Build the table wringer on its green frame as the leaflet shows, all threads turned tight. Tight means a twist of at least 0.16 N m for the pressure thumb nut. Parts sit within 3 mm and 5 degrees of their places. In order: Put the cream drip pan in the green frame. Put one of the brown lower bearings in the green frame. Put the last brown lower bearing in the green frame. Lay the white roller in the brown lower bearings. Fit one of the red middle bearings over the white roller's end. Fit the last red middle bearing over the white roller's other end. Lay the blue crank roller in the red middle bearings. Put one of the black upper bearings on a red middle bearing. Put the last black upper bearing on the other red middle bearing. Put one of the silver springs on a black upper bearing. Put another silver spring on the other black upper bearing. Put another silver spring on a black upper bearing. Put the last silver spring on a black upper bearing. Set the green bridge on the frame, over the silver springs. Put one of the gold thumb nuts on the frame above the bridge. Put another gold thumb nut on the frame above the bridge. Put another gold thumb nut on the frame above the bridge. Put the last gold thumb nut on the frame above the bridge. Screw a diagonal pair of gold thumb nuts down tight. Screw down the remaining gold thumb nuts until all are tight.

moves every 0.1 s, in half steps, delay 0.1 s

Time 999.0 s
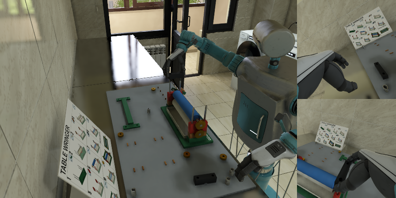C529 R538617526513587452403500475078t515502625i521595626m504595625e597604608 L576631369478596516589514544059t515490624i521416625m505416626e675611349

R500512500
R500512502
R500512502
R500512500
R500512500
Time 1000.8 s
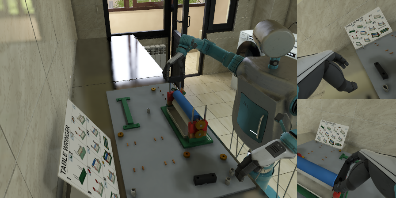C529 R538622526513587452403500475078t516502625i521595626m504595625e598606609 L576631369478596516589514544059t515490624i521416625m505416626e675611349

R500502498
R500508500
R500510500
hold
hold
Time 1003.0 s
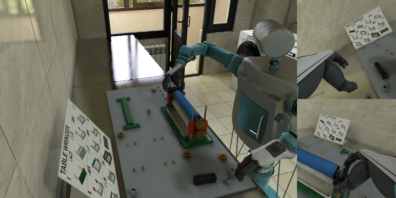C529 R538638526513587453403500474083t516499624i522598625m504598625e601610610 L576631369478596516589514544059t515490624i521416625m505416626e675611349

Ri500504500m500504500
hold
Ri499499500
Rm500499500
hold
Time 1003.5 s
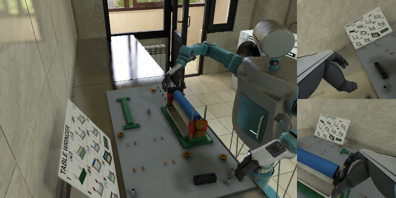C529 R538638526513587453403500474095t516492624i521601626m504602625e601610610 L576631369478596516589514544059t515490624i521416625m505416626e675611349

Rt499500500i500501500
hold
hold
R499482510 L489510513t500505500i500495500m499495499
R493460522 L477520525500502500500t500511500i500489500m499489499
R488442539 L464530540504508498500t500516500i500485500m500484500
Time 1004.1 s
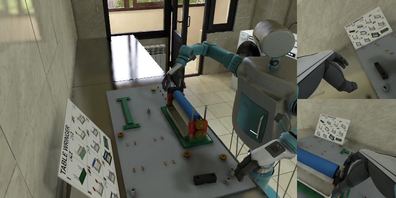C529 R538637526513587453403500474095t515492624i521602625m504602625e602610611 L575631370478596516589514544061t515491624i521415625m504415626e674611349

R486432549502502500500 L454538548508516496500t500516499i500485499m500484500
R486440549508510506500 L447546555510520494500
R490454543517516513500 L445550559512522493500
R492464536521520517500 L445552559512524493500
R494468532523522517500 L449556555510522494500
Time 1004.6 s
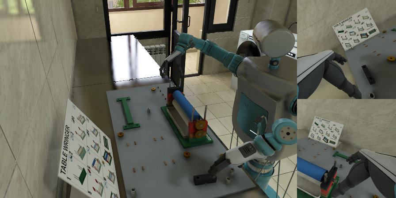C529 R534622538506590457402497481095t515492624i521602625m504602625e603609611 L563642383485596525595507531096t515511623i522396625m504395625e660608347

R493470528523522515500 L454556546510520494500
R493472526521520513500 L466556538508518496500
R491474526512512509500 L479546523504510498500e470502504
R493478524506504504500 L490534508
R497486516 L498516502
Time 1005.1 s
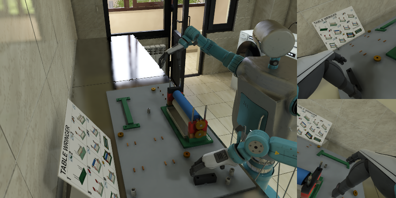C529 R532614546488596474401487497095t515492624i521602625m504602625e602607611 L553656395495594533599500515096t515511623i522396625m504395625e645609348

R498496506 L500508500
hold
hold
hold
L502518500
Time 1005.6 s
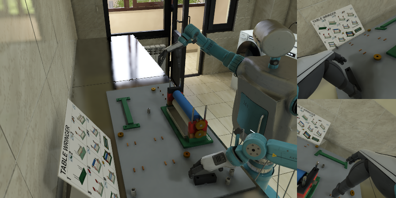C529 R531613549488596475401487497095t515492624i521602625m504602625e602606611 L553659395495594533599500515096t515511623i522396625m504395625e644609348

L502538500502500500500
L502544498
L502536498
L502522500
hold
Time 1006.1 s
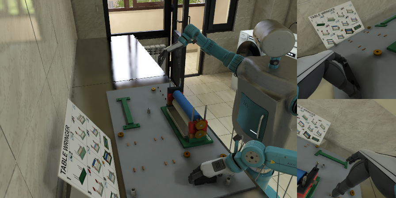C529 R531613549488596475401487497095t515492624i521602625m504602625e602606611 L553666395495594534599500515096t515511623i522396625m504395625e644611348

hold
Lt500494501i500505501m500503500
Lt500489501i500511501m500509500
Lt500486500i500514500m500512500
Lt500489500i500511500m500512500
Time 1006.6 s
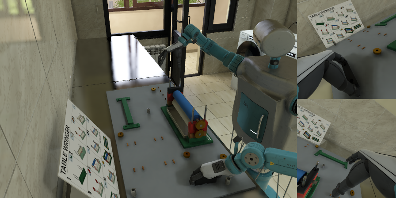C529 R531613549488596475401487497095t515492624i521602625m504602625e602606611 L553667395495594534599500515085t515503625i521404626m504401625e644612348

Lt500496501i499501501m500500501
Lt501482502i499509502m500502500
Lt502468500i499518501m500507500
Lt502465498i499523500m500510499
Li499525499m500512499
Lt501466497
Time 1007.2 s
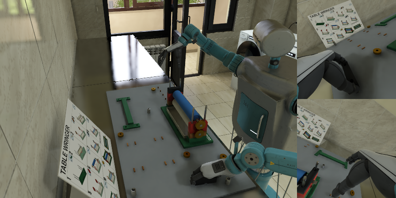C529 R531613549488596475401487497095t515492624i521602625m504602625e602606611 L553667395495594534599500515078t515498625i521406626m504405625e644612348

Li500524500
hold
hold
L500478502
L501456510
L501436528
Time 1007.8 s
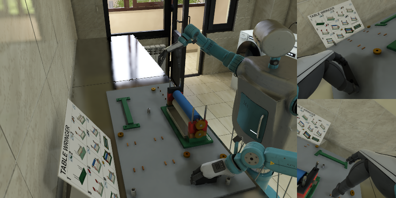C529 R531613549488596475401487497095t515492624i521602625m504602625e602606611 L553666395495594534599500515078t515498625i522406626m504405625e644611348

L502424546500498500500
L505420562500496500500e474466505
L506422572500496500500
L506428578500496500500
L506430582500496500500
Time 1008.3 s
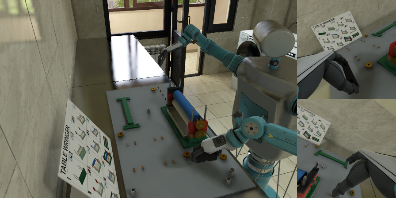C529 R531613549488596476401487497095t515492624i521602625m504602625e602607610 L554647408494594534598500518078t515498625i522406626m504405625e639604349

L508430584500496500500
L506430584500496500500
L506432582500496500500e444442539
L506432580500496500500e444438549
L506436576500496500500e450444549
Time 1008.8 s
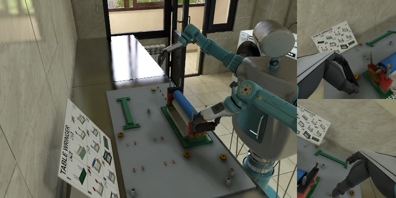C529 R531613549488596476401487497095t515492624i521602625m504602625e602607611 L556628430492594533598500522078t515498625i522406626m504405625e624592357

L506444570e458450548
L505456552500498500500
L504470534
L501484518
hold
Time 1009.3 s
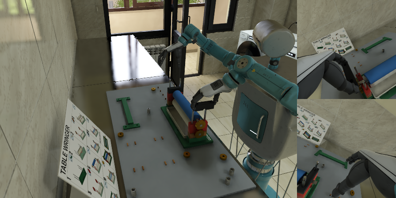C529 R531613549488596475401487497095t515492624i521602625m504602625e602607611 L558615446491594533597500524078t515498625i522406626m504405625e614580368

L500500500502500500500
hold
hold
hold
Lt503466497i499524500
hold
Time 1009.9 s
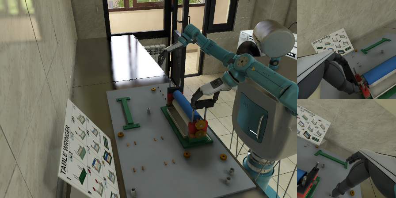C529 R531613549488596475401487497095t515492624i521602625m504602625e602607611 L558614446491594534597500524078t515498625i522406626m504405625e614580369

hold
L500500502
L498502506
L497502510
L497502512500498500500
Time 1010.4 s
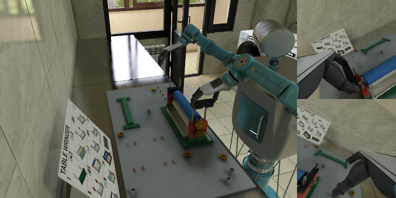C529 R531613549488596475401487497095t515492624i521602625m504602625e602607611 L558615447492594534597500524078t515498625i521406626m504405625e613580369

L497502512
L497502510
L497502510
L497502510
L497502510
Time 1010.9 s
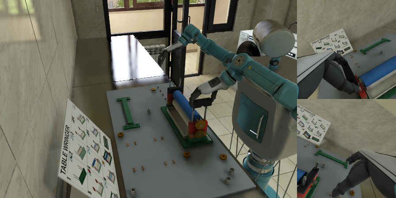C529 R531613549488596475401487497095t515492624i521602625m504602625e602607611 L557615450491594533597500525078t515498625i521406626m504405625e611579372

L499502510500498500500
L498506508
L500508504
L500510502
L500510500
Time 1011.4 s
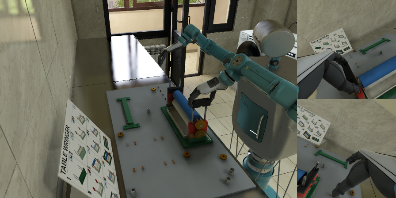C529 R531613549488596475401487497095t515492624i521602625m504602625e602607611 L556617452491594533597500526078t516498625i521406626m504405625e609579373

L500512500
L500512500t501466497
L500510500
L500510500
L500512500
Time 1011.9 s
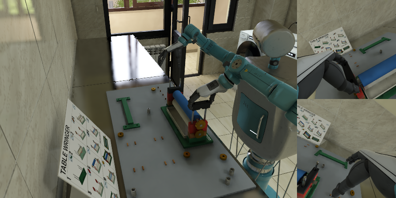C529 R531613549488596475401487497095t515492624i521602625m504602625e602607611 L556620452491594533597500526078t515498625i521406626m504405625e609580373

L500512500
L500512500
L500512500
L500510500
hold
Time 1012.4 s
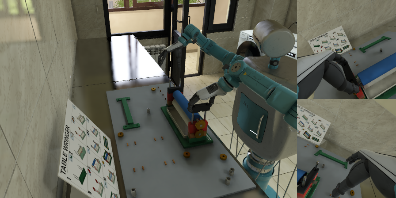C529 R531613549488596475401487497095t515492624i521602625m504602625e602607611 L556623452491594533597500526078t515498625i521406626m504405625e608582373

hold
L500518500e500502498
L500538500e496510498
L500552500
L500556500
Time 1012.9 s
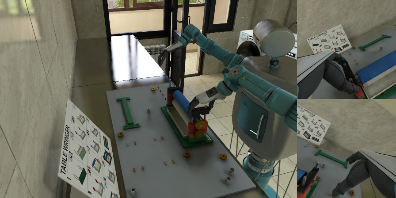C529 R531613549488596475401487497095t515492624i521602625m504602625e602606611 L556629452491594533597500526078t515498625i521406626m504405625e607583372

L500550500
L500536500
L500520500
hold
hold
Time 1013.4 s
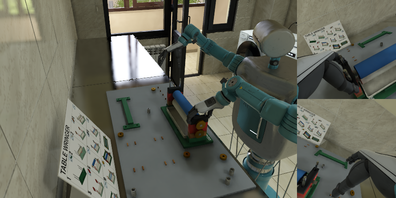C529 R531613549488596475401487497095t515492624i521602625m504602625e602607611 L556638452491594533597500526078t515498625i521406626m504405625e605589372

hold
Lt500475499i499518501m500509500
Lt500491501i500506501m500503500
Lt500501500i500499500m500499500
Lt500501500i500499500m500499500
Lt500501500i500498500m500498500
Lt500501500i500498500m500498500
Lt500504500i500495500m500495500
Lt500505500
Lt500505500
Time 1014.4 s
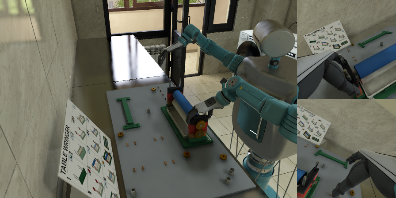C529 R531613549488596475401487497095t515492624i521602625m504602625e602607611 L556638452491594533597500526089t515504625i521399626m504400625e605589372

hold
hold
hold
L504480494
L505462484t500498500i500499500m500503500
L508454470t500492500m500509500
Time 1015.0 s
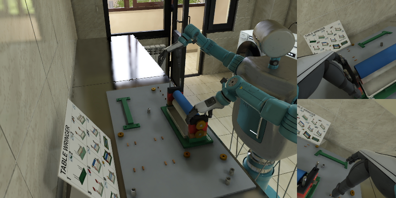C529 R531613549488596475401487497095t515492624i521602625m504602625e602607611 L556637452491594533597500526094t515508624i521398626m504399625e606589371

L512460455500502498500t500489500m500512500e546488466
L517482445498508498500t500489499i500498499m500512500e556502455
L519508439496514498500t500490499m500512500e560518451
L519520439492522498500t500488500i500498499m500512500e556534453
L517524443490530499500t500486500m500512500e556532459
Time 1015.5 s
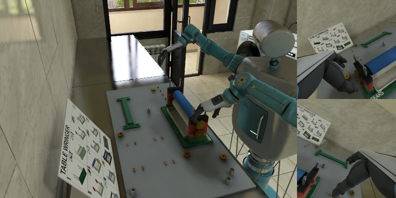C529 R531613549488596475401487497095t515492624i521602625m504602625e602607610 L560630440493594532598500521072t515493624i521399626m504414625e618588362

L515524447490534499500t500496500i500499500m501500500
L515524447488534499500t501488498i500507501m500502499
L517524447488534501500t500499500i500500499m500505500
L517524447488536501500t500498500i500504498m500505500
L517524447488536501500t499500501i500506499m500504501
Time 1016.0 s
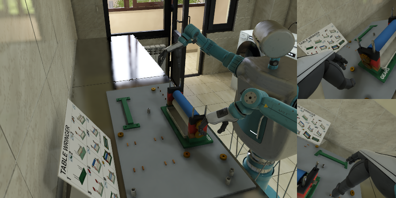C529 R531613549488596475401487497095t515492624i521602625m504602625e602607610 L565637425502597524600500491050t516479623i521405627m504424625e632597352

L517524447488534503500i500510499
L517524445488534505500i500512500m500501500
L517524447488536505500t500499500i500512500
L517526447488536505500i500513500
L517528449488534505500t501493499i500504500m500503499
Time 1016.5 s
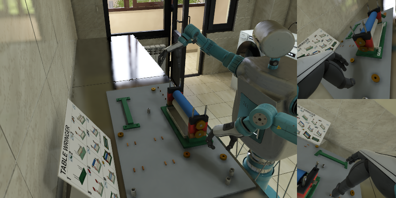C529 R531613549488596475401487497095t515492624i521602625m504602625e602607610 L569643410505599512592500460041t515479624i521418625m504428625e645604348

L517530449490534505500t502479495i500509499m500507498
L518532451490534506500t500501500i500503500m500499500
L516534457490532506500m500497501
L512536467492528506500
L507536478494518502500
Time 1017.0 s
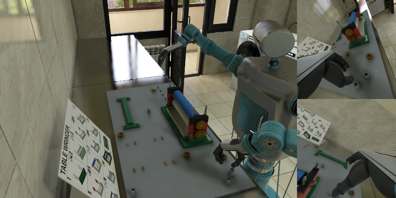C529 R531613549488596475401487497095t515492624i521602625m504602625e602607610 L574652397502600502575500434030t515473623i521428625m504429625e654609347

L503532488
L502520496
L502508498500500500500
hold
hold
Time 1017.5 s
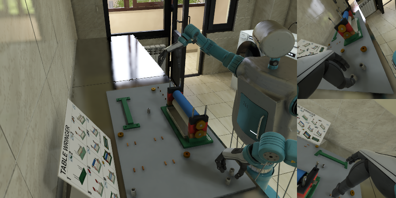C529 R531613549488596475401487497095t515492624i521602625m504602625e602607610 L575658393501600500570499428035t515478624i521427625m504428625e655610347

hold
L498518496500500502500
L498536492
L498540494
L498534498
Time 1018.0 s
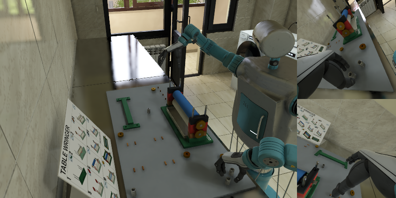C529 R531613549488596475401487497095t515492624i521602625m504602625e602607610 L575663392500600500570500429035t515478624i521427625m504428625e656611347

R500500500 L500522500e498496500
hold
hold
Lt500498500i500502500m500503500
Lt500492500i500508500m500508500
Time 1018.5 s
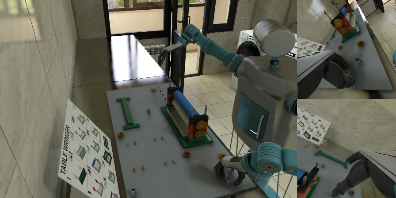C529 R531613549488596475401487497095t515492624i521602625m504602625e602606611 L575667392500600500570500428035t515478624i521427625m504428625e655611347

Lt500489500i500512500m500512500
Lt500489500i500512500m500512500
Lt500494500i500505500m500506500
Li500504500m500503500
Lt500499499i500502499m500501499
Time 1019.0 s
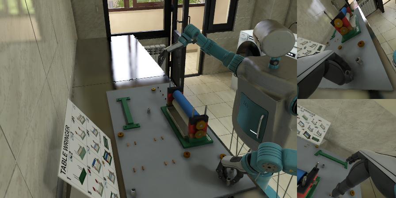C529 R531613549488596475401487497095t515492624i521602625m504602625e602606611 L575667392500600500570500428012t515467624i521440626m504441626e655611347

Lt501495498i500505498m500502498
Lt501491497i499506498m500503498
hold
Lt500493498
Lt500495499i500504499m500502500
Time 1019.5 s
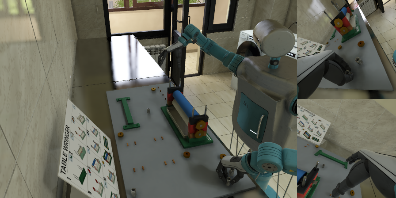C529 R531613549488596475401487497095t515492624i521602625m504602625e602606611 L575667392500600500570500428010t515466624i521441625m504441625e655611347

hold
hold
hold
L498480502
L496458508500498500500
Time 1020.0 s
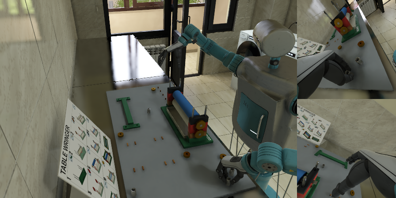C529 R531613549488596475401487497095t515492624i521602625m504602625e602606611 L575666392500600500570500429010t515467624i521441625m504442625e655611347

L489442523500486502500
L484438537500474500500
L478436549500466500500
L473438557500464500500t500494498
L471444562500464500500t500493498i500505498m500503499
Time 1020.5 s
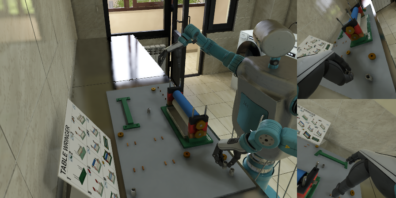C529 R531613549488596475401487497095t515492624i521602625m504602625e602606611 L571651401500600500583500443010t515467624i521441625m504442625e651608347

L469446566500464500500t501492498i500506498e429456516
L469448568502462500500
L469448568502462500500t501491497i499506498m501504498
L471450568502464500500
L469450566500464502500
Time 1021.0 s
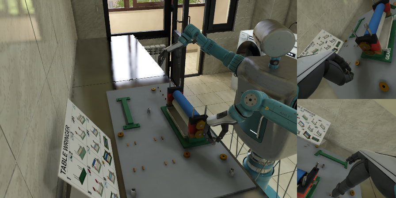C529 R531613549488596476401487497095t515492624i521602625m504602625e602606611 L563636418500600500596500474009t515466624i521442625m504442625e632597352

L469448566500464502500e425438560
L471448568500462500500e428434572
L469448568500462500500e436434577
L469448568500464500500
L473454561500468502500
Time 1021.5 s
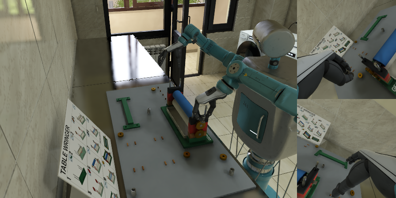C529 R531613549488596476401487497095t515492624i521602625m504602625e602607610 L554623436500600499600500507009t515466624i521442625m504442625e612581369

L477460555502472502500
L480468543502482500500
L486476531
L493486516
hold
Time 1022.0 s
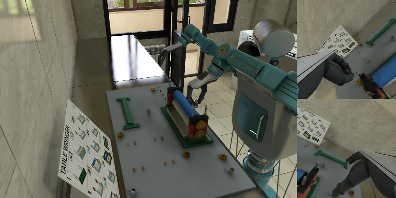C529 R531613549488596476401487497095t515492624i521602625m504602625e602607611 L549614448500600500597500524009t515466624i521442625m504442625e603572386

hold
hold
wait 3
L500502502498500500500
L498502506498500502500
L497504510498500504500
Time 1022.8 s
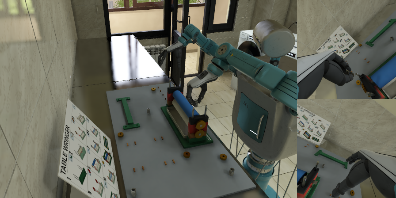C529 R531613549488596475401487497095t515492624i521602625m504602625e602607611 L549614449500600499597500524009t515466624i521442625m504442625e603571387

L499504512498500504500
L499504512496500504500
L499504510
L498508506
L500512502
